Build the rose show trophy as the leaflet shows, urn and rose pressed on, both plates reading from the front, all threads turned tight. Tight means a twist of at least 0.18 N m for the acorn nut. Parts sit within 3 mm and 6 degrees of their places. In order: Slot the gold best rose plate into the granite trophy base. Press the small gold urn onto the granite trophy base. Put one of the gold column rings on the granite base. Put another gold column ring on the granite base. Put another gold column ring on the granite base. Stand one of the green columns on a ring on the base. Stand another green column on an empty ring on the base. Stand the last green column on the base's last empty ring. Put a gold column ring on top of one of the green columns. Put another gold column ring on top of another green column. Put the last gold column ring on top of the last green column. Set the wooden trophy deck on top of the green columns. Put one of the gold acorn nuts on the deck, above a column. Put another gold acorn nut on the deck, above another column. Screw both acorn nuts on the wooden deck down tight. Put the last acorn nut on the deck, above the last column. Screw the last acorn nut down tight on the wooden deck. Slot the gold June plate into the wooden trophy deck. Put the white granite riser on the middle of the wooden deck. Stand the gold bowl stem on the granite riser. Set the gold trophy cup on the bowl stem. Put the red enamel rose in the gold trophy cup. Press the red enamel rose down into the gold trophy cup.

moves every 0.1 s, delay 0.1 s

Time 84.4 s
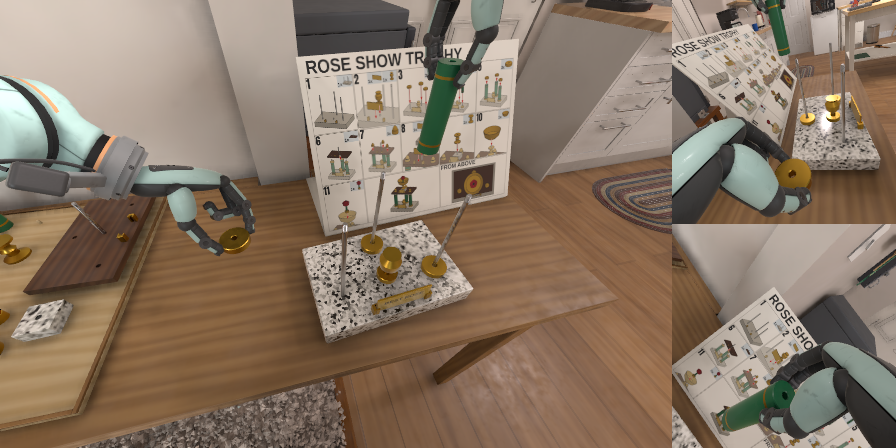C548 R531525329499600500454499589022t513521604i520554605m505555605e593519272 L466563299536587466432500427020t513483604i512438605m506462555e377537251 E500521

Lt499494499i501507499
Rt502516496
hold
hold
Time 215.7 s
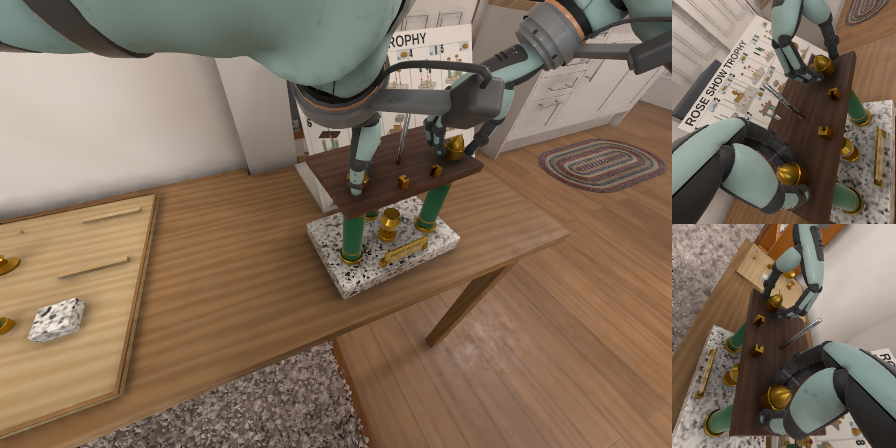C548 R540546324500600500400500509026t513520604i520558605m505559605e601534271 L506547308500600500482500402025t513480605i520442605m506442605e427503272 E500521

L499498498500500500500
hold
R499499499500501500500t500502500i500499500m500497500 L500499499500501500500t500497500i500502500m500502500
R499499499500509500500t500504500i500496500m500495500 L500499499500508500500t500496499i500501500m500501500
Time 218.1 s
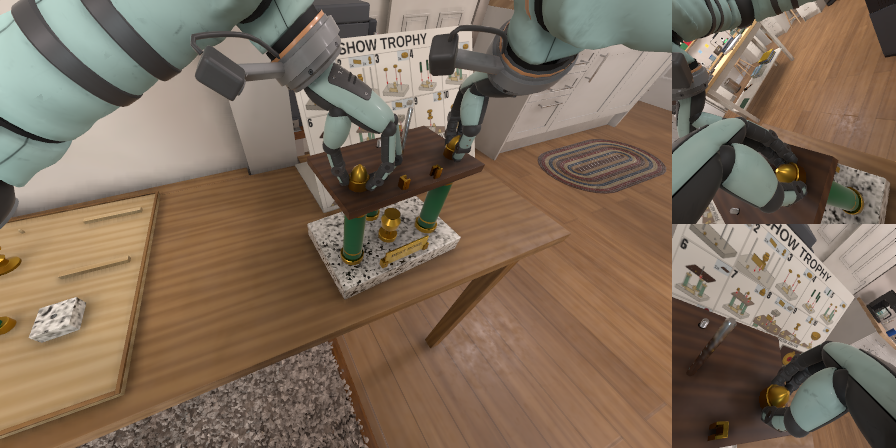C548 R540547324500600500516500599019t512523604i519555605m505553605e600516266 L506547307500600500400500504018t513476604i520447604m506444605e423530282 E500521

R499499499499455500500m500501500 L500499501500462500500t500501500i500499500
R499499499500450500500t500498500i500502500m500502500 L500498500500458500500i500498500m500498500
R499498499500449500500 L500498498500457500500m500499500
R501498499500449500500i500501500 L500498498500456499500
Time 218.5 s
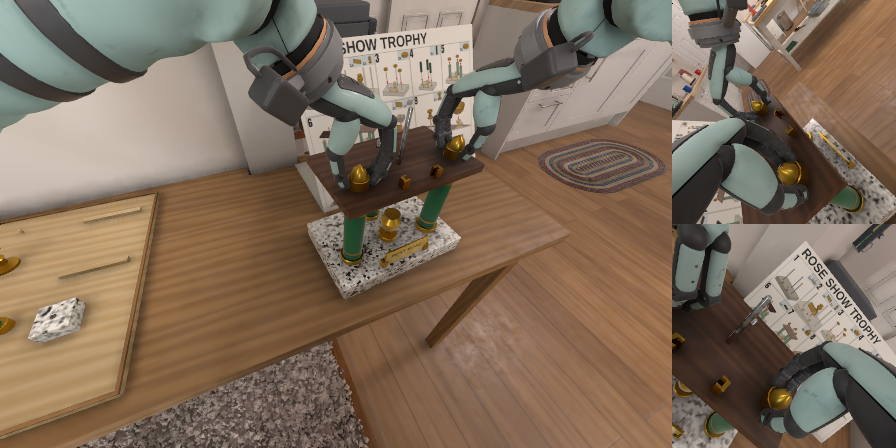C548 R539546324501600500449501586024t512520604i520557605m505555605e608525263 L506547308499600499414499448023t512479604i520445605m506443605e418523278 E500521

R501499499500449501500i500499500 L500498499500456499500t501498499
R500499499499449501500i500499500m500501500 L499498499500457500500i500501500
R499499499500452500500m500501500 L499498499501460500500
R499499499501471500500i500501500m500501500 L499497499501475500500t501498500
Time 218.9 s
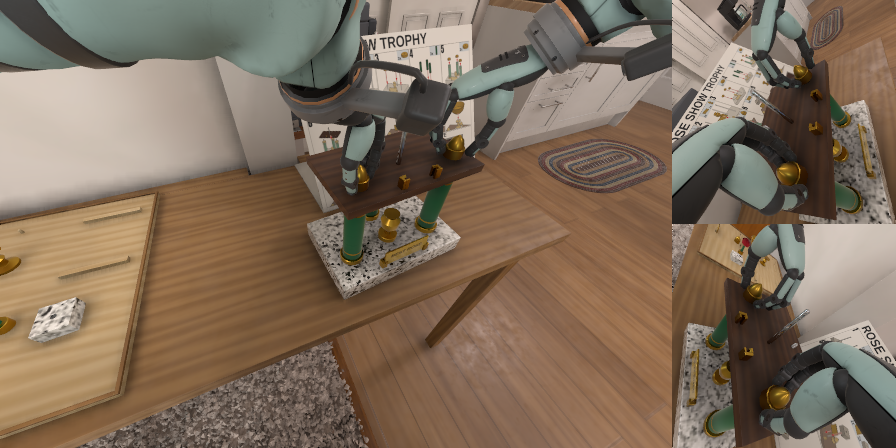C548 R540546324500600500403500526024t512520604i520557605m505557605e605533268 L506547308500600499465499406023t512479604i520444605m506443605e422508274 E500521

R499499499500490500500 Lt502497500
L500498498500499501500
Rm501501500 Lt501496500
R499498499500502499500t501503500i500498500m501497500 L500499499500501500500t500500501i500500501m499502501
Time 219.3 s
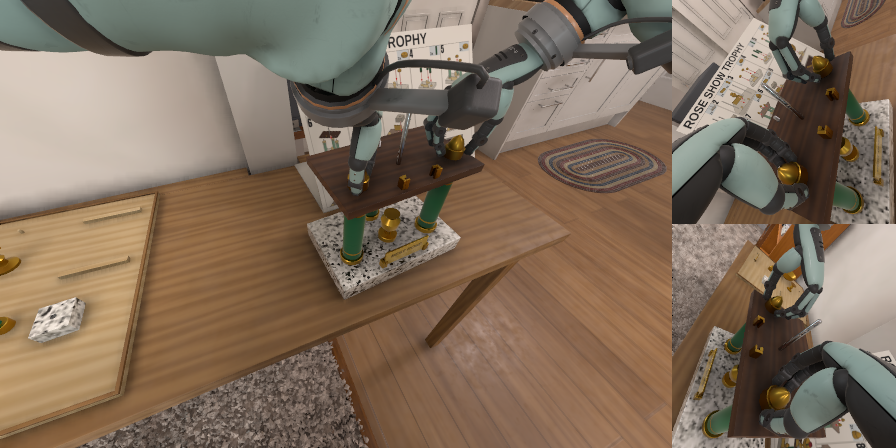C548 R539546324499600500400499509025t512520604i520558605m505557605e601534272 L506546308500600500479500402022t514479604i520445605m506443605e427503272 E500521

R499498499500509499500t501504500i500499500m500498500 L500499499500507500500t500496499i499500500m499501500
R500498499500519499500t502515496i500494499m500493498 L499499499500516500500t500486496i499505499m499505498
R500498498500532499500t503527490i499489497m499489495 L498499499500527500500t501478492i499509497m500508496
R499498498500544500500t504529488i498487496m499488494 L498498499500537500500t501477491i499509497m500509496
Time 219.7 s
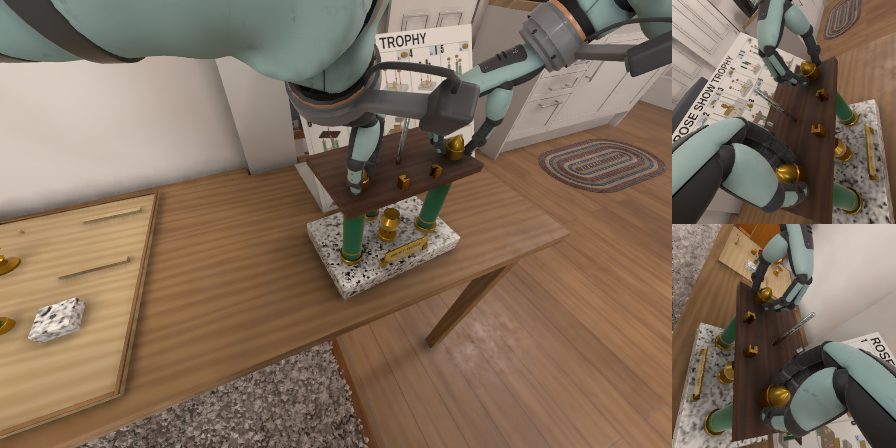C548 R540546325501600500405501530019t512524604i520556605m505555605e603533270 L506547308500600500462499408018t514477604i520446605m505445604e424506273 E500521

R498498499501549500500t504523491i498489496m499489495 L498498500500541500500t501476490i499510496m500510496
R498498499501550500500t504524491i498488496m500489496 L499498500500542499500t502474489i498511496m499511495
R498498499501550501500t504523492 L499498501500542499500
R498498499500550501500t504521492i499490497m500491497 L499498501500542499500t501476490i498510497m500510496
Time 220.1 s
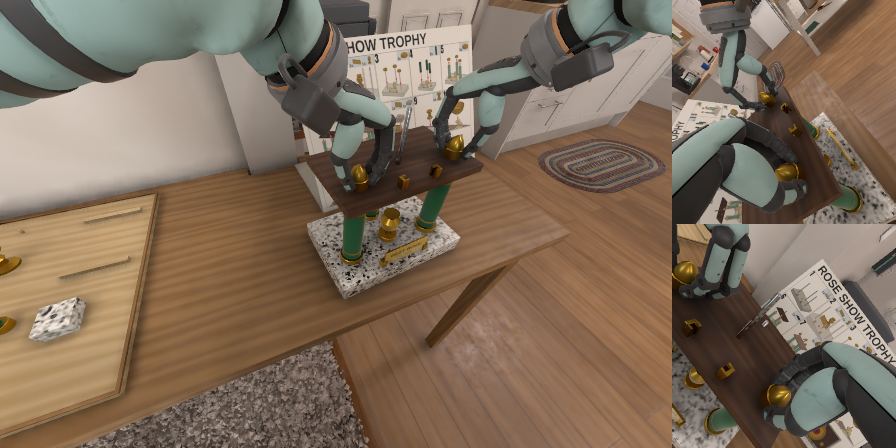C548 R540547325501600499451501587017t511525604i519555605m505554604e608527264 L506547307499600500415499447016t515475604i520447604m505446604e418519277 E500521

R498498499500550500500t504519494i499492498m500492497 L499498501500542500500t500478491i499509497m500508497
R498497500501547499500t504516495i499493498m500494498 L499498500500539500500t499480493i499508498m500507498
R499497500501529499500t504514496i499494499 L500498500500524499500t498482494i499508498m500506498
R499497500501510499500t504513496m500495498 Lt497484495i499507498
